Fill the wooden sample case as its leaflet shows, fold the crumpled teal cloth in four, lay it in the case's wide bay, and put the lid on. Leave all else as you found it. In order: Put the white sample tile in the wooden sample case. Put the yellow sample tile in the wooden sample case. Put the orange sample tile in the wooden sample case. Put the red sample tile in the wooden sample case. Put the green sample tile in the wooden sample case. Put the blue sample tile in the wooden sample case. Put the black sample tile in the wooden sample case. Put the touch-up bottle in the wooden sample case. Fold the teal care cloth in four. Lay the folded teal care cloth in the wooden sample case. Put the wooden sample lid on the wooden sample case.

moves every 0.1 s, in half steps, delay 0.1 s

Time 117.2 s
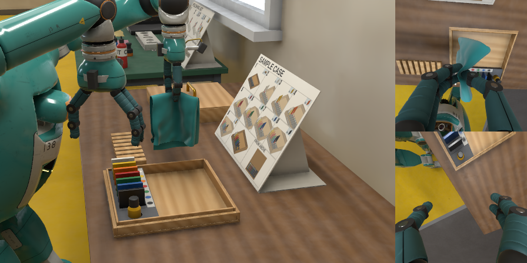C521 R455590482500600500597500476109t500436645i512563647m488563646e401550433 L485598567500600500522500403000t500507645i512495646m488494646e469547640

L505584504
L508602504
L508594502
L509580482
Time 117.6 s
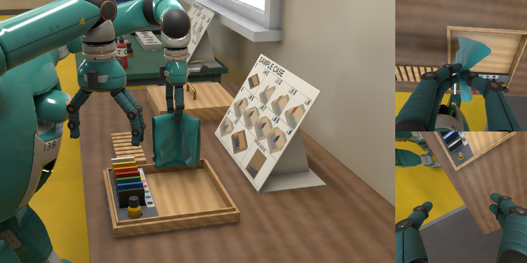C521 R455590482500600500597500476109t500436645i512563647m488563646e401550433 L486614568499600500522500403000t500507645i512495646m488494646e471555641

L512560458499498498500
L516542438
L518532431
L517530430
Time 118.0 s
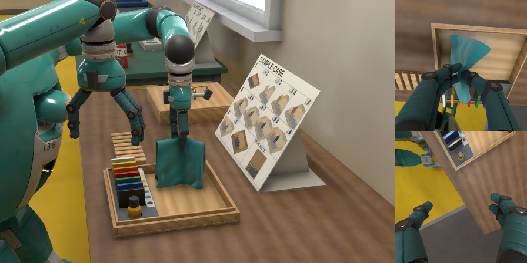C521 R455590482500600500597500476109t500436645i512563647m488563646e401550433 L489626558500600500523500403000t500507645i512495646m488494646e474562634

L516534431
L515542437
L512548440
L514550442
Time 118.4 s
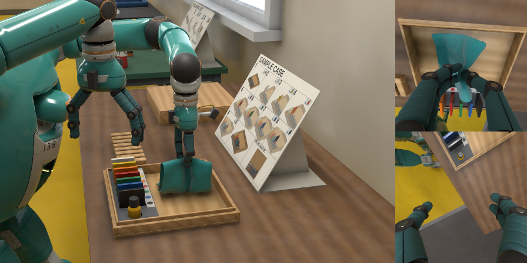C521 R455590482500600500597500476109t500436645i512563647m488563646e401550433 L492635544500600500523500403000t500507645i512495646m488494646e475568618

L514550442
L513546448
L510540452
L511532456
